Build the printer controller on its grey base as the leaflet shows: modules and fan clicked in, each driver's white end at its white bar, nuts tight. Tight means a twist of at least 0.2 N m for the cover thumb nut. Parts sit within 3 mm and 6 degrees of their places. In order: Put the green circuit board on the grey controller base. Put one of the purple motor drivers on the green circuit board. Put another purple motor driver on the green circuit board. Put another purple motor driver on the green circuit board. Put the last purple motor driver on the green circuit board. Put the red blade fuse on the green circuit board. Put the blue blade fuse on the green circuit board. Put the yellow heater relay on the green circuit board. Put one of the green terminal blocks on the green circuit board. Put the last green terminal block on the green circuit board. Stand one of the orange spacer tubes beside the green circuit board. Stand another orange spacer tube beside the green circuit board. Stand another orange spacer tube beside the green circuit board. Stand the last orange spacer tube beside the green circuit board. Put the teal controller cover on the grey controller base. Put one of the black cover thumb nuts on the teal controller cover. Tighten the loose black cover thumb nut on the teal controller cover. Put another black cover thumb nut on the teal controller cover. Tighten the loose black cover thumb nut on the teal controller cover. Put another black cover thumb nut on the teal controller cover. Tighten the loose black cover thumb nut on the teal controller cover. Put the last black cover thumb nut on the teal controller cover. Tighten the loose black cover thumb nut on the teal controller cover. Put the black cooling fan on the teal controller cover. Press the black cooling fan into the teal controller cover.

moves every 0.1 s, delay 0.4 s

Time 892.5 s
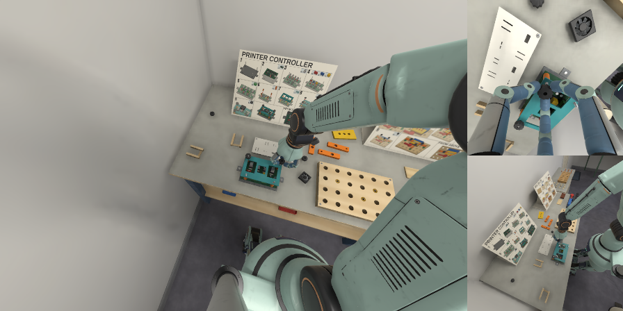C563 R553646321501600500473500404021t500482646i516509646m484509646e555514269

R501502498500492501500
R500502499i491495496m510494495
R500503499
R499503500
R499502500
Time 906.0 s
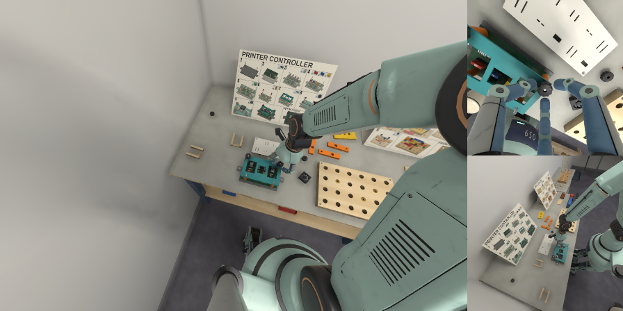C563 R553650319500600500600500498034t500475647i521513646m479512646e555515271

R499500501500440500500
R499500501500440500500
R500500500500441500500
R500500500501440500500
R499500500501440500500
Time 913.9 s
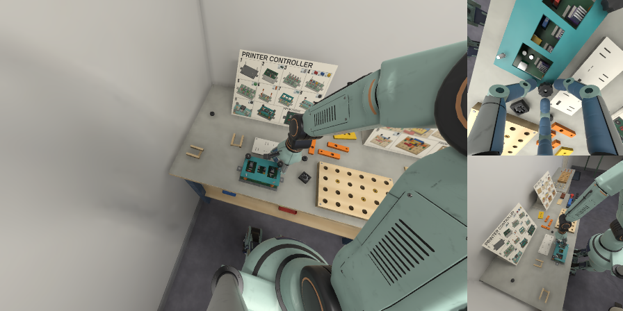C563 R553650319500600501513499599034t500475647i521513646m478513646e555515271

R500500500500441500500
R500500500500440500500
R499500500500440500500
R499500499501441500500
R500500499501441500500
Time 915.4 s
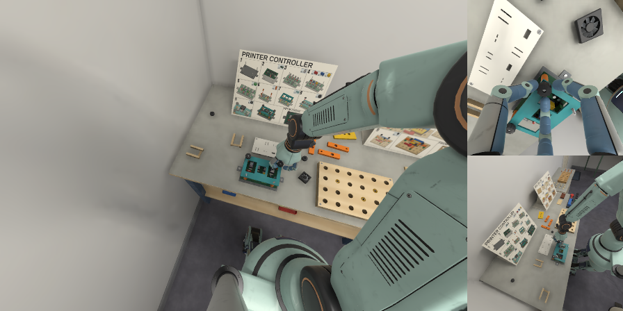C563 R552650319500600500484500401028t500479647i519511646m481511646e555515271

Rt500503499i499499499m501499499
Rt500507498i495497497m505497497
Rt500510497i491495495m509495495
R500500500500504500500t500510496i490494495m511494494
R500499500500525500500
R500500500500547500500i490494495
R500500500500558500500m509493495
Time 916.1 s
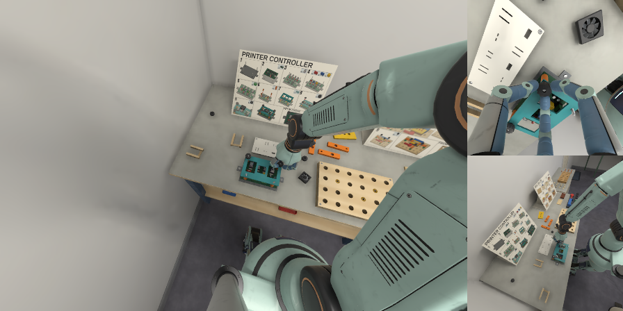C563 R552650319500600500484500401022t500480647i516509646m485509646e555515271

R500499500500560500500
R501499500499559501500
R501500500499559501500
R501500500500560500500
R501499500500560500500
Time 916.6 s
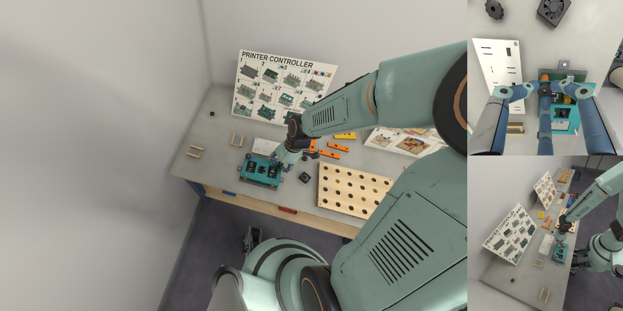C563 R552650319500600501424501435021t500480646i516509646m486509646e555515271

R501500500500559500500
R501500500499560500500
R501499499499560501500
R501500499500560501500
R501500499500559500500
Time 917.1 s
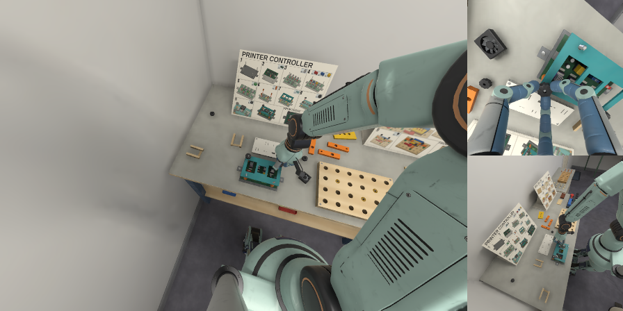C563 R552650320500600500408500540021t500481646i516509646m486509646e555515271

R501500499500559500500
R500500499500558500500
R500499499500560500500
R500500499500560501500i489495495m509492495
R500500498500560501500
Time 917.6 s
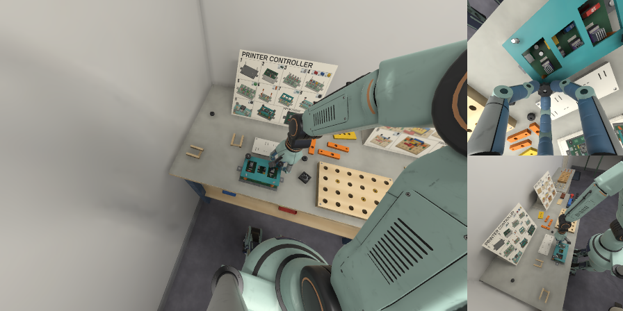C563 R553650320500600500496500600021t500481646i516509646m486509646e555515272

R500499499499560500500
R500500499499560500500
R500500499500560500500
R499500499500559500500
R499500499500559500500
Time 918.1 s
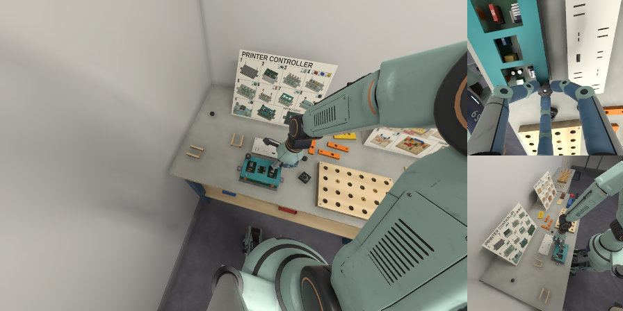C563 R553650319500600500588500548021t500481646i516509646m486509646e555515271

R499500499500559500500
R499500500500560500500
R500500500500556500500t500506498i491496496m507495496
R500499500500535500500t500502499i497499499m502498499
R500499500500512500500t500499500i501501500m499501500
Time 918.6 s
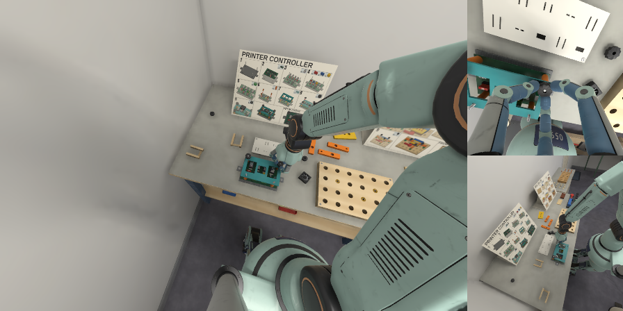C563 R552650319500600500581500441021t500481646i516509646m486509646e555515271

R500499500t500497500i503502500m497502500
Rt500496500i504503500m496502500
hold
Rm496502500
Ri502501500
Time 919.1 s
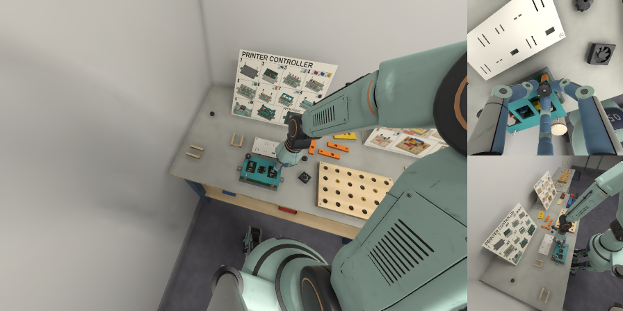C563 R552650319500600500529500404024t500479647i517510646m485510646e555515271

Rm497501500
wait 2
R500501500500475500500
R500501500500450500500
R501501500500441500500
R501500500500441500500
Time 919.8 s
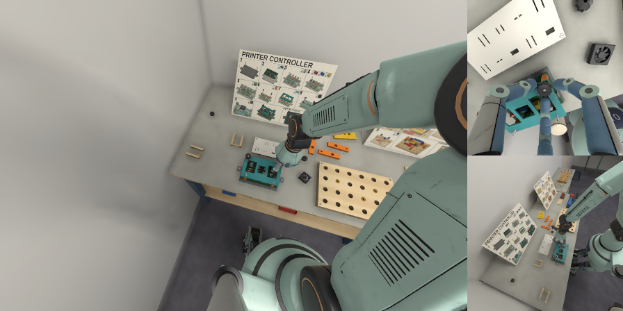C563 R552650319500600500529500404034t500475647i521512646m479512646e555515271

R501500500500441500500
R501500500500440500500
R500500500500441500500
R500500501500441500500
R500500501501441500500
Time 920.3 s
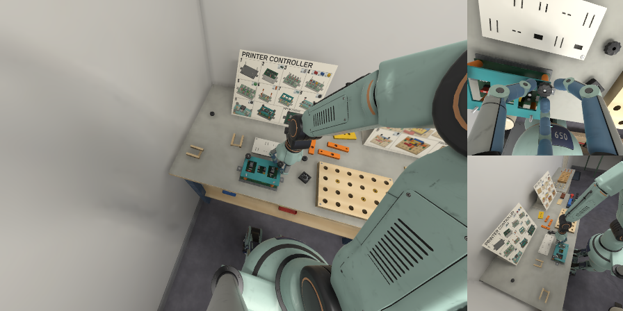C563 R553650319500600500589500454034t500475647i522512646m478512646e555515271

R500500501501441500500
R500500500500441500500
R500500500500440500500
R500500501500441500500
R500500501500440499500
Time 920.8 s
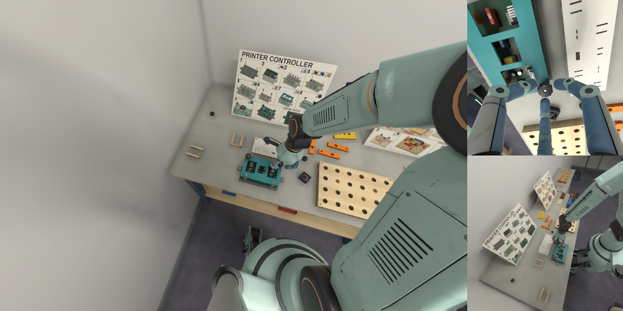C563 R553650319500600500579500561034t500475647i522512646m478512646e555515271

R499500500500440499500
R499500500500441500500
R499500500500440500500
R500500500500441500500
R499500500500441500500
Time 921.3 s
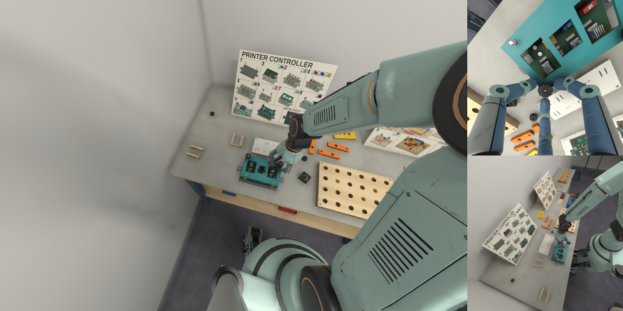C563 R553650320500600500479500598034t500475647i522512646m478512646e555515272

R499500500501441500500
R500500499501441500500
R500500499500441499500
R500500499500441499500
R500500500500440500500
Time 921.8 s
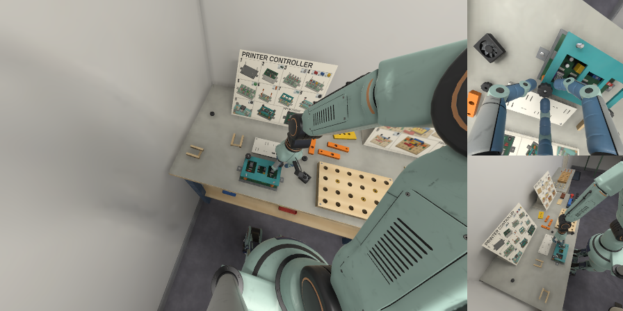C563 R552650320500600500403500524034t500475647i522512646m478512646e555515272

R500500500500441500500
R500500499501445500500t500505500i496498500m504498500
R500500499501465500500
R500500500500488500500t500505500
Rt500501499i496498500m504498500
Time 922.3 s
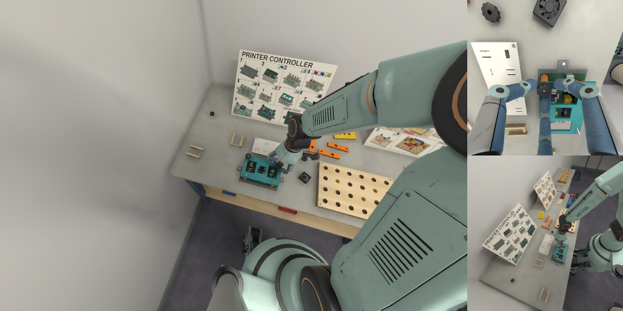C563 R552650319500600500436500423034t500475647i522512646m478512646e555515271

R500500500500500500500t500500499i496498500m504498500
Ri496498500m504498500
Ri501500500m504497500
Rt500506498i493496497m506496497
Rt500517492i481489488m519489488
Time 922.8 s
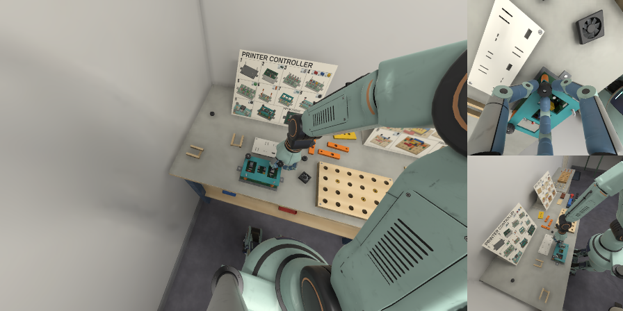C563 R552650319500600500484500401025t500479647i518510646m482510646e555515271

Rt500520490i476486484m523487484
R500500500500504500500
R500499500500523500500t500518491
R500499500500543500500i478487486
R500499500500553500500t500519490i476487484m522486484
R500499500500555500500t500522488i473485481m525484481
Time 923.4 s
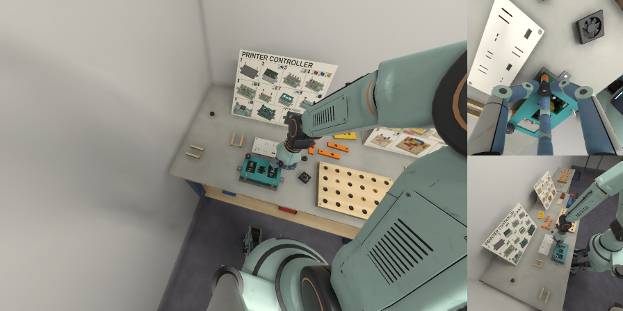C563 R552650319500600500484500401020t500481646i515509646m486508646e555515271

R500499500499555500500t500524487i470484478m528483478
R501499500499556501500t500525486i469483477m529482477
R501499500500556501500
R501499500500554500500m530482476
R501499500500556500500
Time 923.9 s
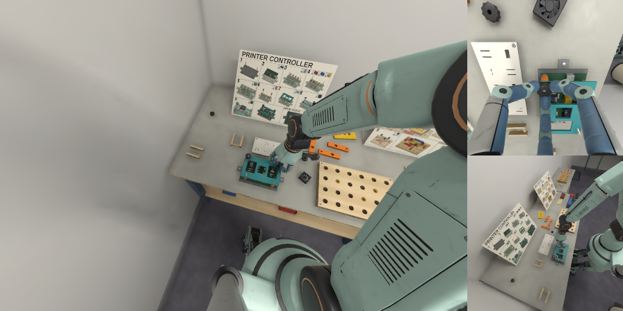C563 R552650319500600501421501438019t500481646i515508646m486508646e555515271

R501499500500555500500
R501499499499555500500
R501499499499554501500
R501499499500555501500
R501499499500556500500
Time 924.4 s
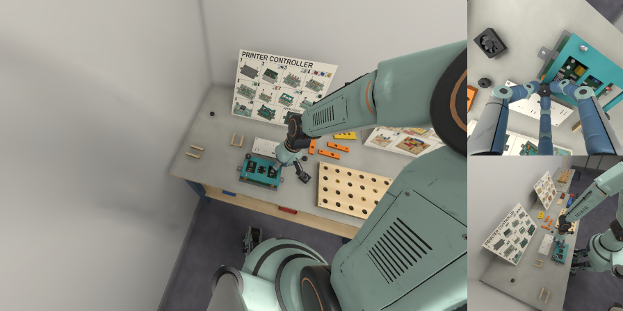C563 R552650320500600500407500537019t500482645i515508646m486509646e555515272

R500499499500555500500
R500499499500556500500i467484475m528480476
R500499498500555500500
R500499499500551500500
R500499499500532501500i467486476m527479477
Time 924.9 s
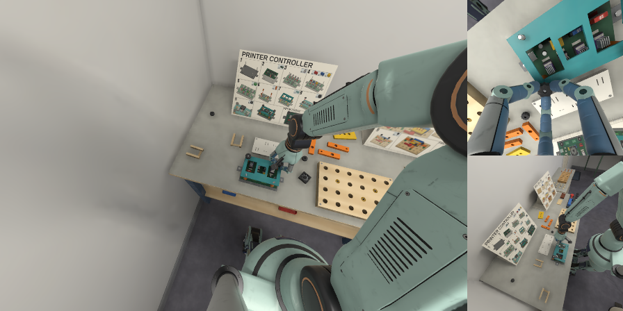C563 R553650320500600500484500599019t500482645i516508646m487510646e555515272

hold
R499499500500502500500i465487476m525477477
R499499500
hold
Rt500518490i472491483m521484484
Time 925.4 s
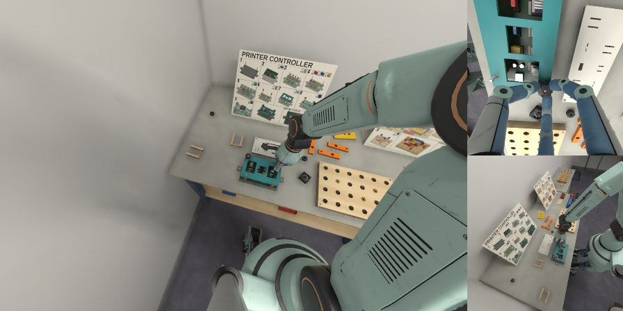C563 R553650319500600500567500574019t500482645i517506646m489511645e555515272

R499498500500499500500t500506497i490497496m507493496
R499498500500497500500t500499500i501500500m499500500
Rt500497500i502501500m497501500
Rt500496500i503502500m497501500
hold
Rt500499500m499500499
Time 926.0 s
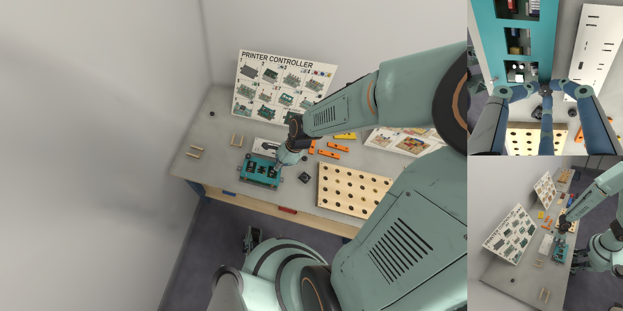C563 R553650319500600500568500574020t500482645i518507646m489512645e555515271

R500498500
R500488500t500501500
R500475501500499500500t500498501i503502500m495502501
R497463505500497500500t500497501i502503500m493501501
R492459512500493500500t500496501i502504500
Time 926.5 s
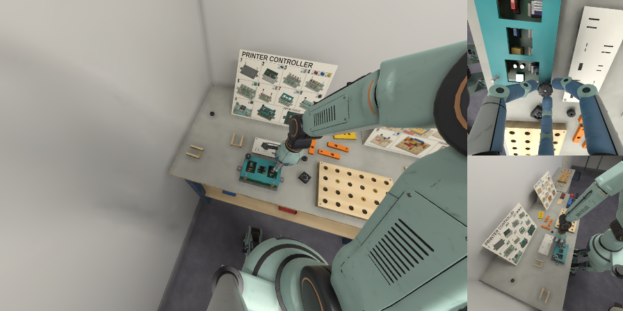C563 R553650319500600500566500575028t500477645i521509646m485513646e555515271

R484467527499485500500m495500501
R476479541499477500500t500498500
R473492548500472500500
R471497550500468500500
R471500549500468500500
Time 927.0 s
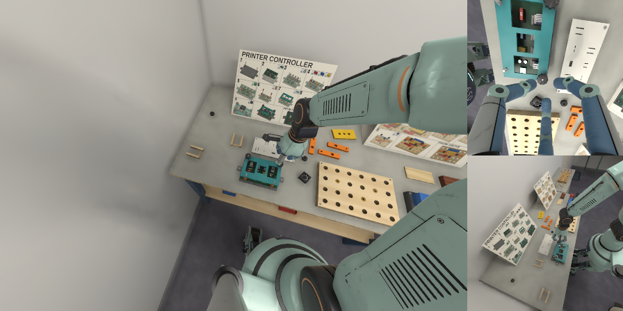C563 R551636322500600501562499578034t500475646i523511646m480514646e555510262

R471501548501469500500
R473501545501473501500
R478502538501479501500
R485509526501486500500
R492514514501492500500
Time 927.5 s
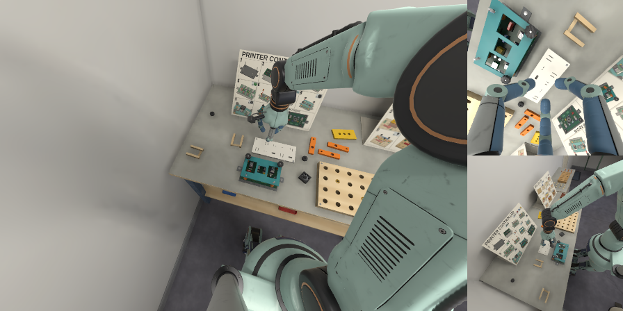C563 R537630347500600499515501599038t500473646i524513647m477514647e549518276

R497510505501496501500
hold
hold
hold
hold
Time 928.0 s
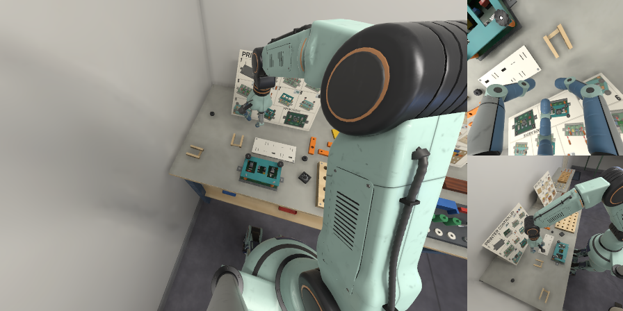C563 R527633364500600500480501598038t500473646i524513647m477514647e543529290

B501503500
B504510500
B507518500
B509525500
R498501502 B510529500
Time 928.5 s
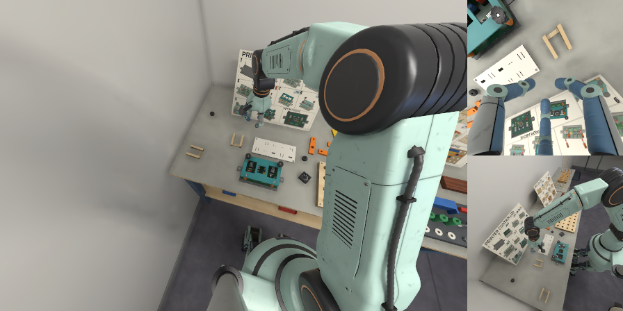C563 R527634365500600500478500598038t500473646i524513647m477514647e543530290

B512531500
B512533500
B512532500
B511529500
B509525500
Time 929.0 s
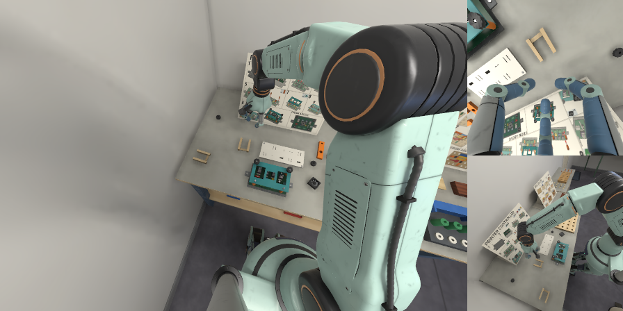C563 R527634365500600500478500598038t500473646i524513647m477514647e545530289

B507519500
B505513500
hold
hold
hold
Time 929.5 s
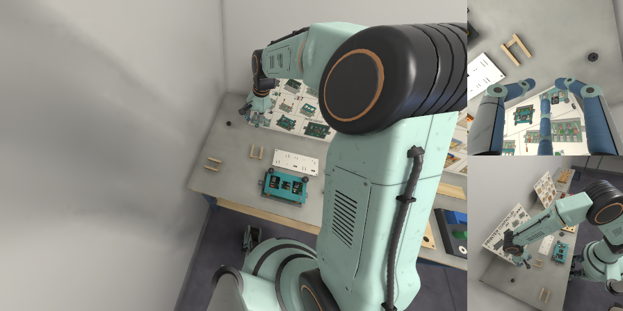C563 R527634365500600500478500598038t500473646i524513647m477514647e545530289

hold
hold
hold
hold
R498490501
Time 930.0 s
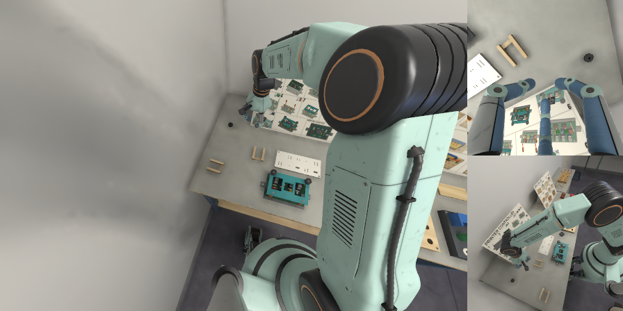C563 R527634365500600500478500598038t500473646i524513647m477514647e543530290

R492481505
R479486513
R467498521
R459506527
R456511528
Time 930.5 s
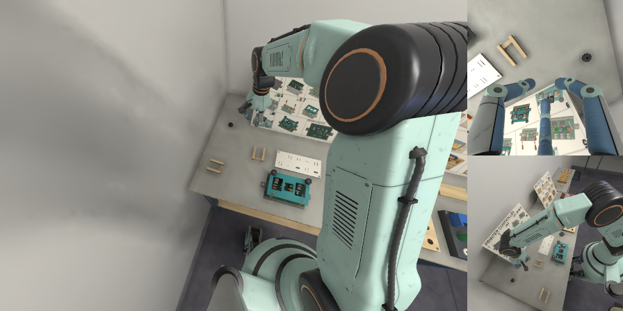C563 R526631365500600500478500598038t500473646i524513647m477514647e543529290

R460521525500500500500
R466531522
R479537514
R491539506
R498532501
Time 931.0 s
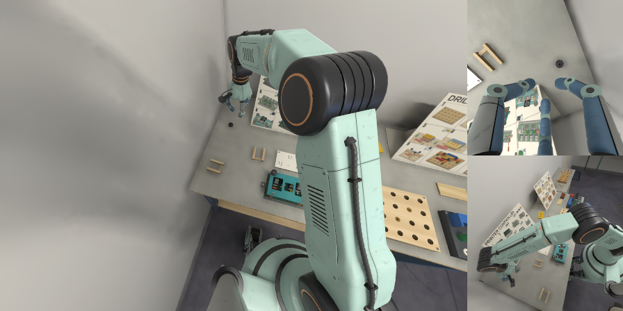C563 R507632378500600500478500598038t500473646i524513647m477514647e534541298

R500524500
R501513500
hold
hold
hold
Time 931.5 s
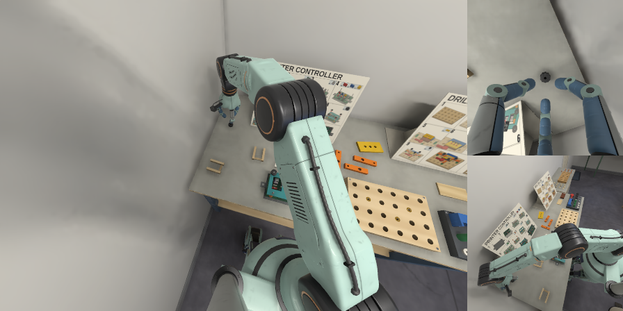C563 R499650383500600500478501598038t500473646i524513647m477514647e527557306

R501511501500504500500
R501522502500508500500
R501524502500506500500
R501521501500504500500
R500516500
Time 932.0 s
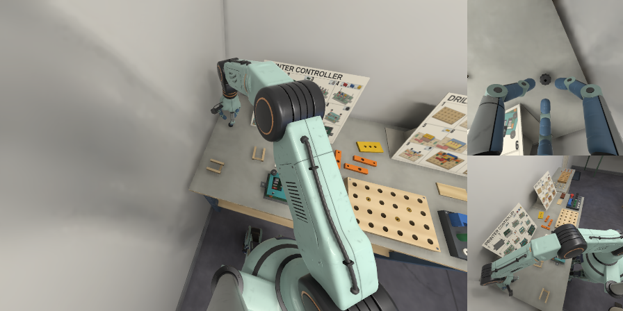C563 R500653383500600500479500598038t500473646i524513647m477514647e527558307

R500512500
R500506500
hold
R500501500t500504500i496498500m503497500
hold
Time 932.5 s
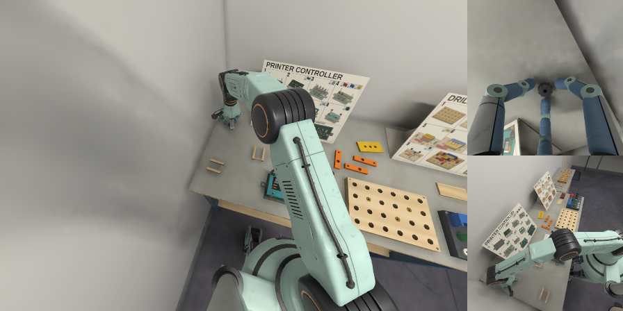C563 R500664383500600500488500599038t500473646i524513647m477514647e527564309

Rt500504500i496498500m504497500
Rt500504500i496498500m504498500
Rt500504500i496498500m504498500
Rt500504500i496498500m504498500
Rt500504500i496498500m504498500
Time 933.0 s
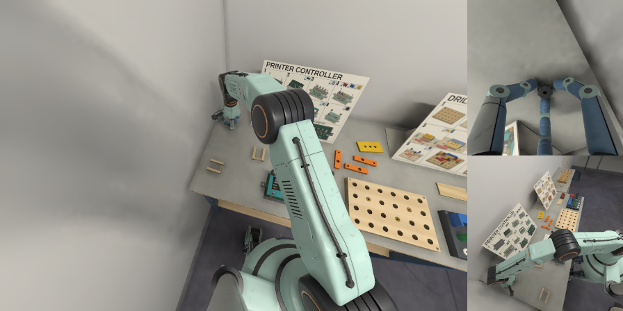C563 R500665384500600500488500599032t500477646i521512647m479512646e526565310

Rt500499500i498499500m501499500
Rt500503499i496498498m504498498
Rt500506497i492495496m508496496
Rt500509496i489494494m511494495
hold
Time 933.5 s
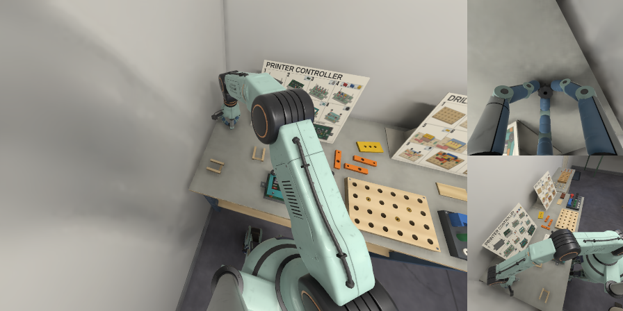C563 R500664384500600500488500599023t500481647i517510647m483510647e526565310

hold
R500495500m509495495
R500488500
R500478500
R500470500
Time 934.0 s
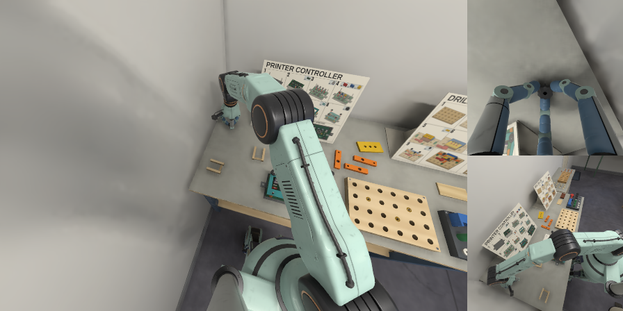C563 R500665384500600500488500599021t500482646i516509646m484509646e526565310

R500459500
R502449499500498500500
R510445493500490500500
R521449485500480500500
R534465477500473500500
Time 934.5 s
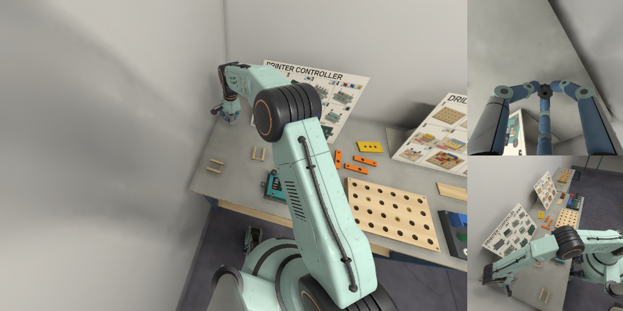C563 R500654383500600500488500599021t500482646i516509646m484509646e527560308

R544481471499469500500
R550492466499464499500i491494496
R551498465500461499500
R551500465500459499500
R551500466500458499500
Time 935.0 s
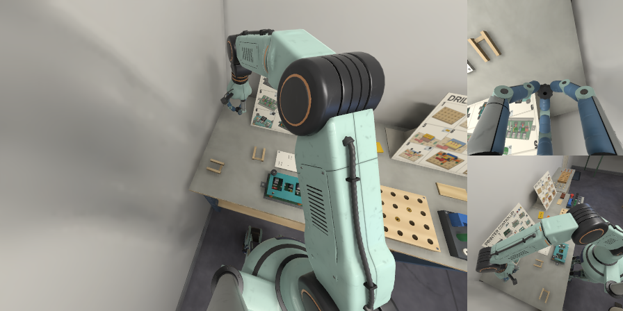C563 R511630376499600501457499590021t500482646i516509646m484509646e534541298

R551500466499457499500
R551500465499456499500
R551500466500457499500
R552500466500459499500
R551500466500462499500
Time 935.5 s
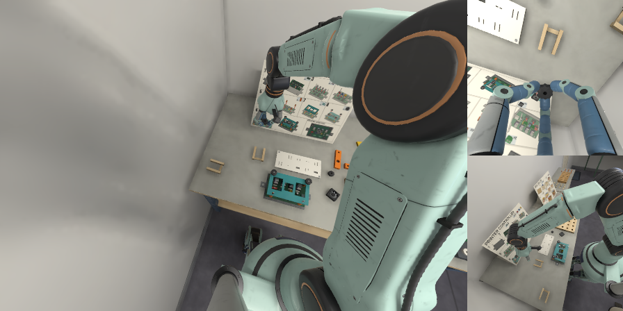C563 R539629356500600501406499535021t500482646i516509646m484509645e548523283

R551501465499464499500
R547501468499470499500
R541503473500476499500
R528510482500483499500
R515516490499489499500
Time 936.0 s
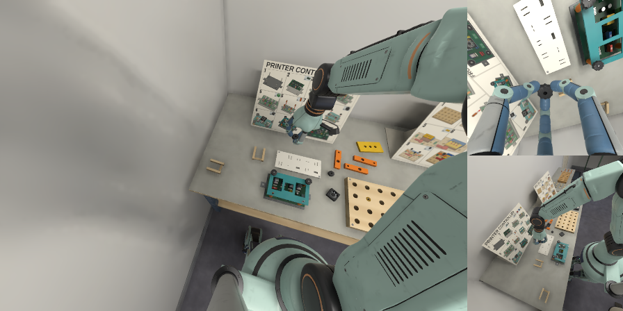C563 R567629337499600501408500460021t500482646i516509646m484509645e558514269

R505512497499495499500
hold
hold
R500500500
B499500500
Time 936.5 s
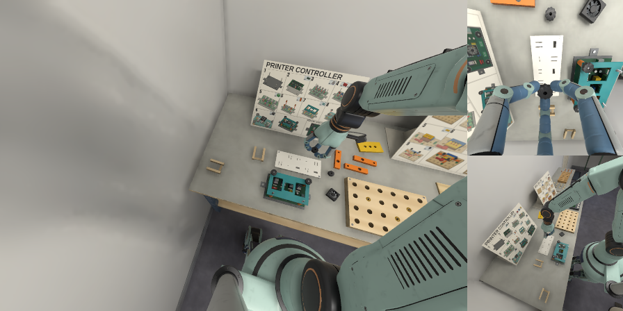C563 R582633326499600500427499431021t500482646i516509646m484509645e564512264

B492500500
B478499500
B463499500
B451500500
Ri491493495m508495497 B445500500
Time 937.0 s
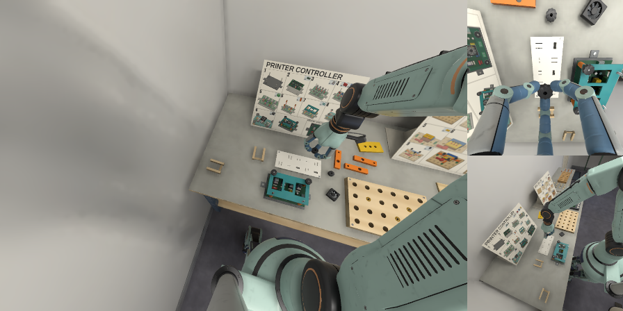C563 R582634326500600500428500431021t500482646i516509646m484509645e564512265

B443499500
B446499500
B453500500
B464500500
B478500500
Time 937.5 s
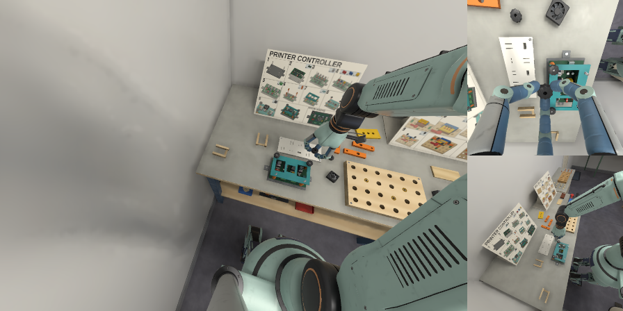C563 R582634326500600500427500431021t500482646i516509646m484509646e565512268

hold
hold
hold
hold
hold
